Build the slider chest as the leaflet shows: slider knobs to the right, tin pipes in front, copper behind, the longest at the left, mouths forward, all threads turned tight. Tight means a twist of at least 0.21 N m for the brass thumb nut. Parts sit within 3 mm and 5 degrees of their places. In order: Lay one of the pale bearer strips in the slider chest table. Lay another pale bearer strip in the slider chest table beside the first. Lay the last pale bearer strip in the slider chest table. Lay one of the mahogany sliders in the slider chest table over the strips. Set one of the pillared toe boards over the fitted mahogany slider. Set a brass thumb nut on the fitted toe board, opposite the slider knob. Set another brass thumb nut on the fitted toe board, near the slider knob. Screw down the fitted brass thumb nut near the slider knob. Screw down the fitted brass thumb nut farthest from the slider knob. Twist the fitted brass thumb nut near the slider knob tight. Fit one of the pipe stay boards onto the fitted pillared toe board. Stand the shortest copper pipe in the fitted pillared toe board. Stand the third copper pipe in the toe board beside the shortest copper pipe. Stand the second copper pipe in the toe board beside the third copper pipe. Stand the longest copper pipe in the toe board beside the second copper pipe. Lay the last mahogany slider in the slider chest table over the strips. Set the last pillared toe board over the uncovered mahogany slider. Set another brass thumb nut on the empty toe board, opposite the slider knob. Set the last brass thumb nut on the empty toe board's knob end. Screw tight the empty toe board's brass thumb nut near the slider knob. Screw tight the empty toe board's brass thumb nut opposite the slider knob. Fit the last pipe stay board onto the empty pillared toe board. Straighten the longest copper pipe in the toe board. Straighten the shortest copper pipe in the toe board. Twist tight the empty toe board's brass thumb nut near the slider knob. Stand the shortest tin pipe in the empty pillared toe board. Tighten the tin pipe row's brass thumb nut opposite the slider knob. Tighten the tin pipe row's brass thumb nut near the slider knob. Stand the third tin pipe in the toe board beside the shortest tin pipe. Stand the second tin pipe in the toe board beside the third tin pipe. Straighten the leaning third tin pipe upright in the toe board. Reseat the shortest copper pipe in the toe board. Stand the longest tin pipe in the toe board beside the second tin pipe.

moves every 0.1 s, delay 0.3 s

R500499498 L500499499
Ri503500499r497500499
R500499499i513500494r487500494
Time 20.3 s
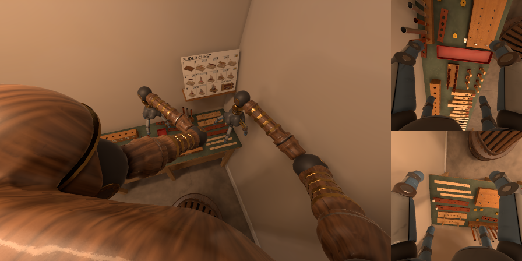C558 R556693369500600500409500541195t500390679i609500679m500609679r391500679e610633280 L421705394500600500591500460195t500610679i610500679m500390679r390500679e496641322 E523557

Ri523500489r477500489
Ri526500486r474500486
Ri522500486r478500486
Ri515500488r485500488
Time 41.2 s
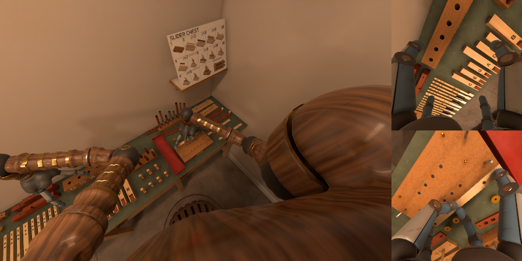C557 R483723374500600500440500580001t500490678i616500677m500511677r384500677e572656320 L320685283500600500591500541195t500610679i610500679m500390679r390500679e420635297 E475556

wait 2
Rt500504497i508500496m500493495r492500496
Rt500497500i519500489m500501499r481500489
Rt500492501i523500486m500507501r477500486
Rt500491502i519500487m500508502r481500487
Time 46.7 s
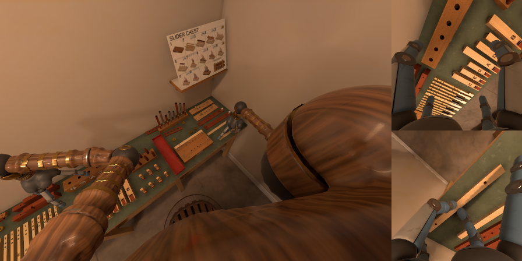C557 R572734398500600500441500581007t500487678i646500658m500514678r354500658e611645302 L319685283500600500591500541195t500610679i610500679m500390679r390500679e420635297 E475556

R499498499i492500506m500492496r508500506
Rt500505497i492500506m500491495r508500506
R500497499t500506496i492500505m500490494r508500505
Rt500507496i492500505m500489494r508500505
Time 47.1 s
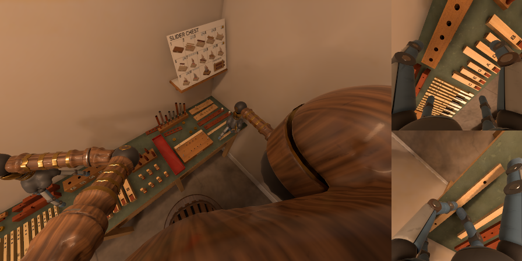C557 R572734398500600500441500581002t500490677i637500665m500512677r363500665e611645302 L319685284500600500591500541195t500610679i610500679m500390679r390500679e420635297 E475556

R500497499r507500504
Ri493500504r507500504
Ri494500503r506500503
Ri495500503r506500503
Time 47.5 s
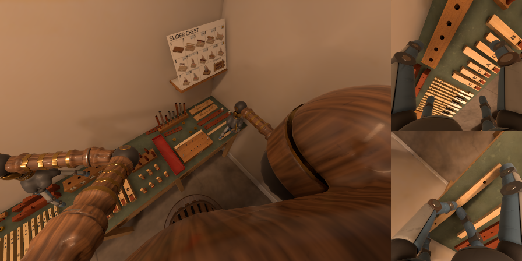C557 R572734398500600500441500581002t500489677i627500671m500511677r373500671e611645302 L319685283500600500591500541195t500610679i610500679m500390679r390500679e420635297 E475556

R499496499i496500502r505500502
R499491498i496500502r504500502
R495483496i498500501r504500502
R487477491i498500501r503500501
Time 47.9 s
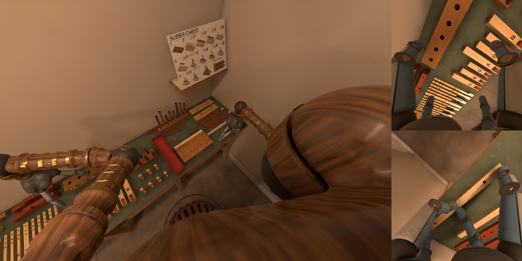C557 R572733398500600500441500581002t500489677i621500675m500510677r380500675e611644302 L319685283500600500591500541195t500610679i610500679m500390679r390500679e420635297 E475556

R477474486e502498500
R468475480499499500500e500501500
R462478477e495505500
R458480476499499501500e492507501
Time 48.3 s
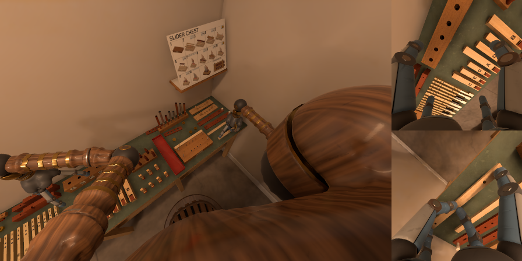C557 R568726395500600501441500581002t500489677i618500676m500510677r384500677e612644301 L319685283500600500591500541195t500610679i610500679m500390679r390500679e420635296 E475556

R456481475e489507503
R456484475e487508505
R455486477500499500500
R453488478
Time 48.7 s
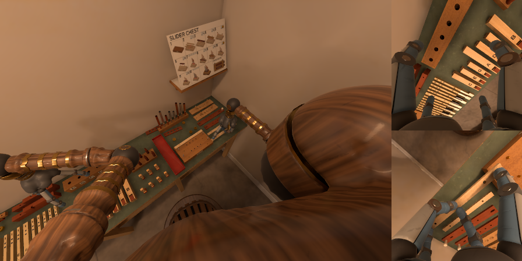C557 R552716386499600500440500580002t500489677i618500677m500510677r385500677e611645300 L319685283500600500591500541195t500610679i610500679m500390679r390500679e420635297 E475556

R452491479
R451494480
R451496481
R451499481500500499500
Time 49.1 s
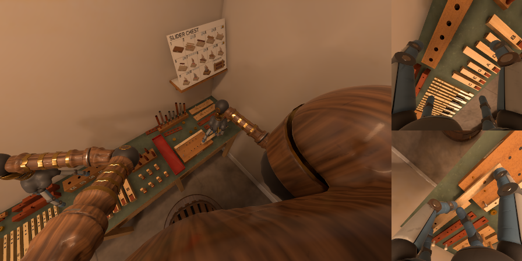C557 R532710377500600500440500580002t500489677i618500677m500510677r385500677e605650301 L319685284500600500591500541195t500610679i610500679m500390679r390500679e420635297 E475556

R452501481e470508514
R452504481e470508512
R458508484e473508508
R466515486
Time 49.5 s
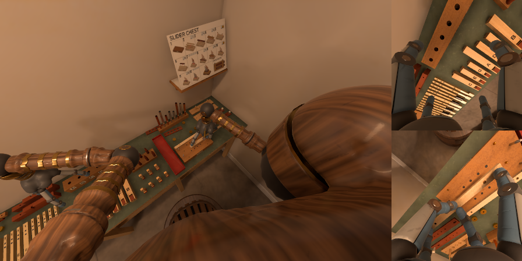C557 R513709370500600500440500580002t500489677i618500677m500510677r385500677e594654306 L320685284500600500591500541195t500610679i610500679m500390679r390500679e420635297 E475556

R479518491
R491519495
R498515498
hold
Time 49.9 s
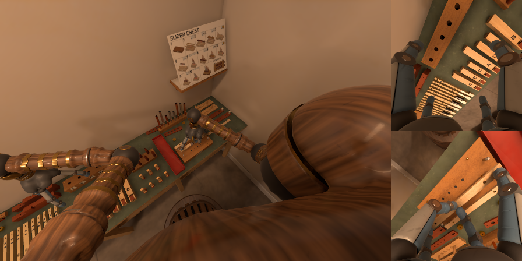C557 R493715363501600500440501580002t500489677i618500677m500510677r385500677e582658310 L320685283500600500591500541195t500610679i610500679m500390679r390500679e421635297 E475556

R501501499500500501500
hold
R500499499
R500500499
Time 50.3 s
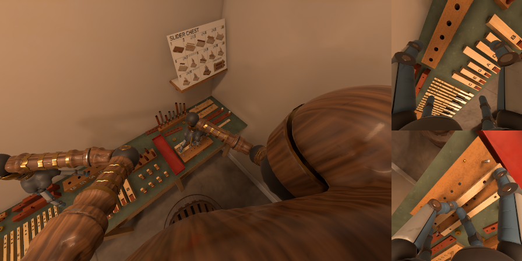C557 R492720362501600500440501580002t500489677i618500677m500510677r385500677e580660308 L320685283500600500591500541195t500610679i610500679m500390679r390500679e420635297 E475556

R501502499
R501504499501501500500
R501504499
R501505498
R501505499
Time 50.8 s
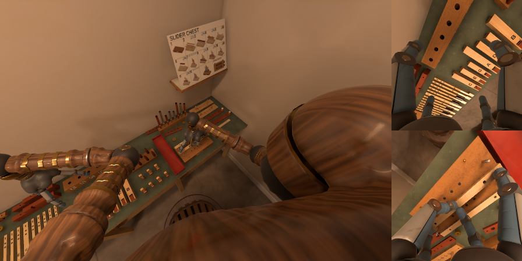C557 R492721362500600500440500580002t500489677i618500677m500510677r385500677e580660308 L320685283500600500591500541195t500610679i610500679m500390679r390500679e420635297 E475556

R500504499
hold
hold
hold
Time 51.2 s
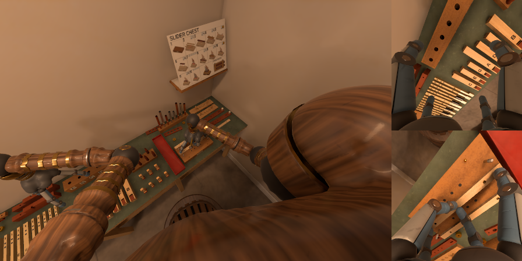C557 R492723362500600501440500580002t500489677i618500677m500510677r385500677e581660307 L320685283500600500591500541195t500610679i610500679m500390679r390500679e420635297 E475556

hold
hold
R501499499
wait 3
Rt500506496i502500499m500491494r497500499
Rt500501499i513500492m500498498r486500493
Rt500495501i517500490m500506501r480500489
Rt500493501i522500485m500508502r478500487
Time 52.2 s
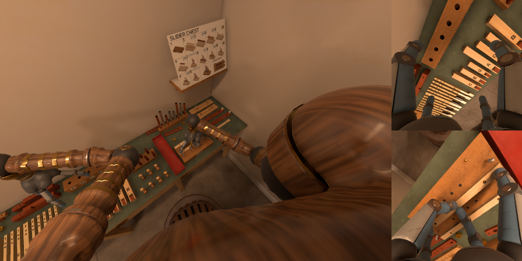C557 R492724362500600501440500580002t500489677i618500677m500510677r385500677e581660307 L320685283500600500591500541195t500610679i610500679m500390679r390500679e420635297 E475556

Rt500492502i516500489m500509503r482500487
Rt500496501i512500490m500505502r488500490
Rr493500494
R501498499
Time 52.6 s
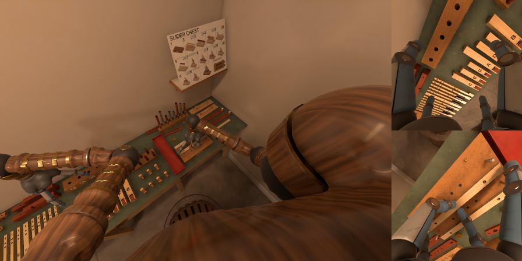C557 R492724362500600501440500580012t500484678i637500665m500516678r363500665e581660307 L320685283500600500591500541195t500610679i610500679m500390679r390500679e420635297 E475556

R501491500i505500496
R502481500i505500496
R509477505
R521480515
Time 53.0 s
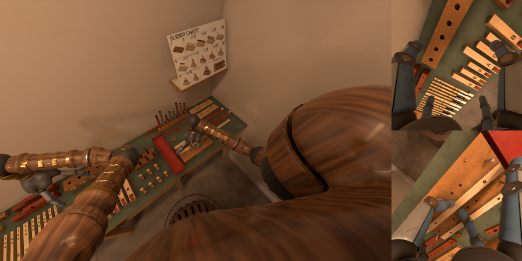C557 R492723362500600501440500580018t500481679i641500662m500519679r354500657e581660307 L320685283500600500591500541195t500610679i610500679m500390679r390500679e420635297 E475556

R532485524499499500500
R539490528e521486510
R542493531e522485508
R542496532e520486506
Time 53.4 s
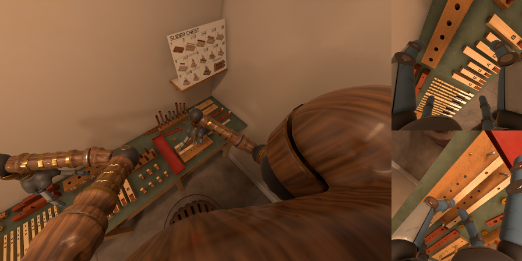C557 R499714367500600501440499580018t500481679i646500658m500519679r354500657e584658309 L320685284500600500591500541195t500610679i610500679m500390679r390500679e420635297 E475556

R542501532e518487505
R541506532e516488506
R541509532501499500500
R541511531500499500500
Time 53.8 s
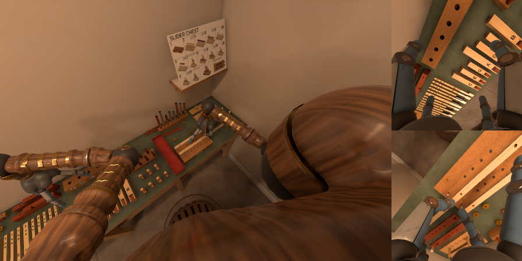C557 R516712381500600500439500580018t500481679i646500658m500519679r354500657e593652311 L319685283500600500591500541195t500610679i610500679m500390679r390500679e420635297 E475556

R540513532
R538514532
R534518532e502489513
R529523533502501500500e497489518
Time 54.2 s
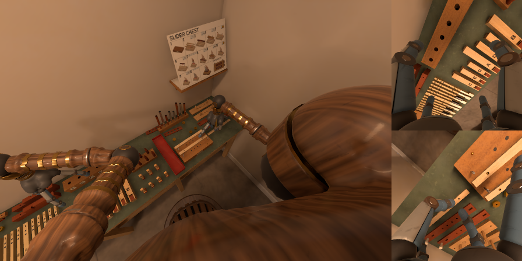C557 R535717395499600499439501579018t500481679i646500658m500519679r354500657e599647313 L319685283500600500591500541195t500610679i610500679m500390679r390500679e420635297 E475556

R520519526e493493515
R508509512
hold
R498498497501500499500
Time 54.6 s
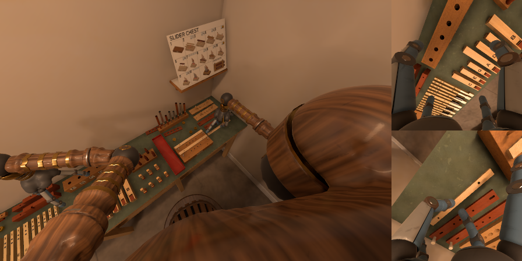C557 R549726409499600499439500579018t500481679i646500658m500519679r354500657e600643318 L319685283500600500591500541195t500610679i610500679m500390679r390500679e420635296 E475556

hold
hold
hold
hold
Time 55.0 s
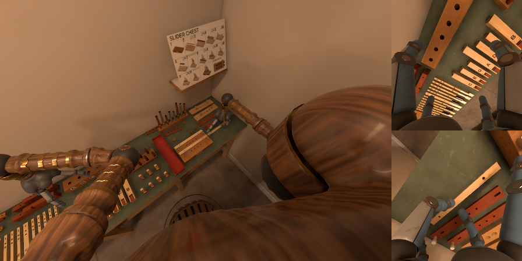C557 R550728411499600500439500580018t500481679i646500658m500519679r354500657e599642319 L319685283500600500591500541195t500610679i610500679m500390679r390500679e420635296 E475556

R499499499
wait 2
R500507499
R500514498
R500515498
R500511499
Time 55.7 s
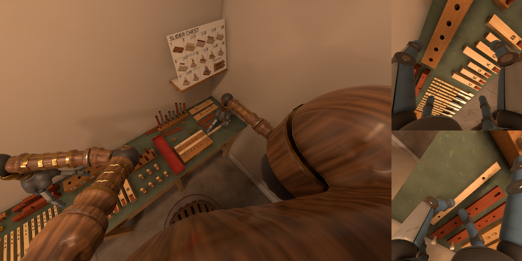C557 R550728411500600500439500580018t500481679i646500658m500519679r354500657e599642320 L319685283500600500591500541195t500610679i610500679m500390679r390500679e420635296 E475556

R499505499
R499501498
hold
hold
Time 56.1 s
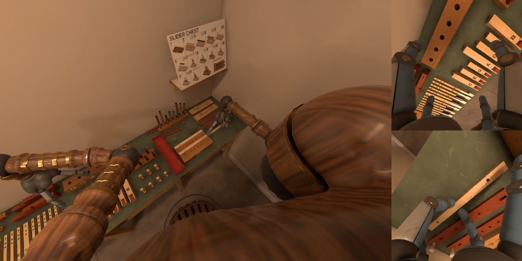C557 R550734411500600500439500579018t500481679i646500658m500519679r354500657e597644319 L319685283500600500591500541195t500610679i610500679m500390679r390500679e420635296 E475556

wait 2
Rt500505500m500494500
hold
R500498499t500505500
Rt500503498m500495497r501500501
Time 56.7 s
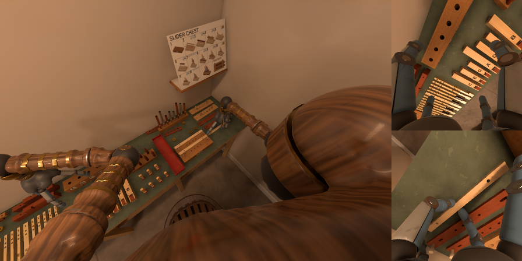C557 R550735411500600500439500580018t500481679i646500658m500519679r354500657e597644319 L319685283500600500591500541195t500610679i610500679m500390679r390500679e420635296 E475556

Rt500505496i497500502m500491494r505500504
Ri495500504r507500506
Rt500505498i493500506m500492496r507500506
Rt500504499i492500506m500493497r508500506
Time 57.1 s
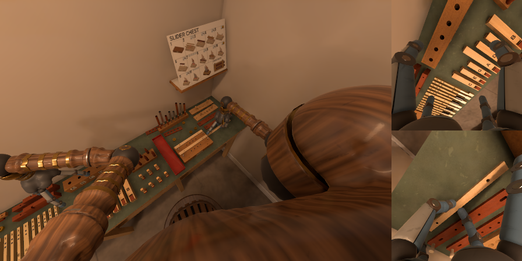C557 R550734411500600500439500580012t500484680i646500658m500516680r354500658e597644319 L319685283500600500591500541195t500610679i610500679m500390679r390500679e420635296 E475556

Rt500504499i492500506m500493497r507500505
R500499499t500505498i492500506m500491496r507500505
Rt500505497i492500505m500490494r508500505
R499498499t500506497i492500505m500489494r508500505
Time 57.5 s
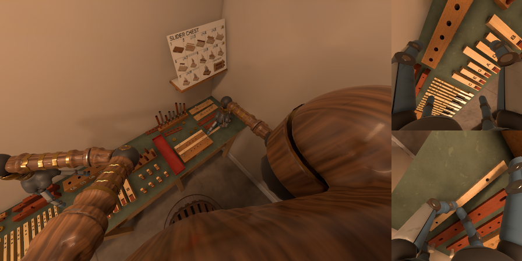C557 R550734411500600500439500580002t500489677i639500663m500511677r362500664e597644319 L320685283500600500591500541195t500610679i610500679m500390679r390500679e420635297 E475556

Rt500507496i492500505m500488493r508500505
R500498499i492500505r508500505
Ri492500504r507500504
hold
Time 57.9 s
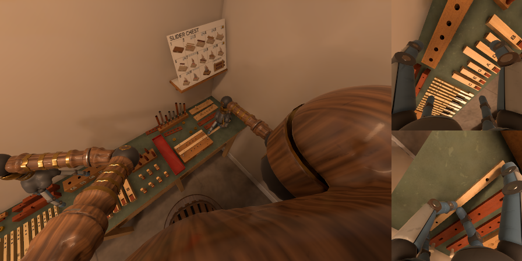C557 R550734411500600500439500580002t500489677i630500669m500510677r370500670e597644319 L319685283500600500591500541195t500610679i610500679m500390679r390500679e420635296 E475556

hold
Ri496500502r503500501
R499497498
R499492498
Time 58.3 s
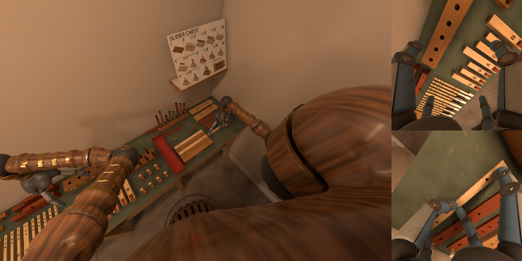C557 R550734411500600500439500580002t500488678i619500675m500510677r380500675e597644319 L319685283500600500591500541195t500610679i610500679m500390679r390500679e420635296 E475556

R499485498r503500501
R498474495e508494502
R495466489499501501500e510494500
R488464480e508498495
R480467472499500501500e505502492
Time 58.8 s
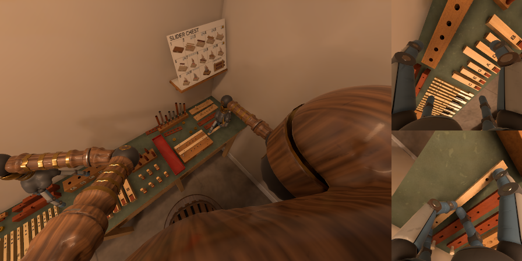C557 R550731411500600500439500580002t500488678i616500677m500510677r383500676e598644319 L319685283500600500591500541195t500610679i610500679m500390679r390500679e420635296 E475556

R473474465e501507489
R468481460e497510489
R466488458e494512488
R466492457e491513488
